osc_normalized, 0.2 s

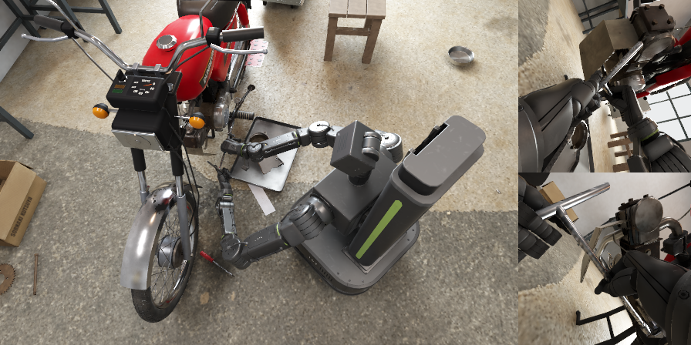R 656 177 235, 62 11 -78, 63 51 58, 0, tips 8 46 98, 17 26 97, 5 38 49, -8 36 47, -18 35 43. L 558 205 244, 20 -90 38, -97 -12 22, 0, tips 44 -88 62, 19 -40 48, 5 -38 44, -10 -36 39, -23 -34 39. Base. Camera -158 516 1551, 40 -26 -88, -65 -76 -7

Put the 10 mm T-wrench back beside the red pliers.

[0.000, 0.000, 0.000, 0.000, 0.000, 0.000, 1.00, 0.000, 0.000, 0.000, -0.001, -0.003, -0.008, 0.000, 0.000, 0.000, 0.000, 0.000, 0.000, 0.000, 0.000, 0.000, 0.006, 0.009, 0.008, -0.140, 0.176, 0.005, 1.00, 0.000, 0.000, 0.000, 0.000, 0.000, 0.000, 0.000, 0.000, 0.000, 0.000, 0.000, 0.000, 0.001, 0.003, -0.007, 0.000, -0.001, -0.001]
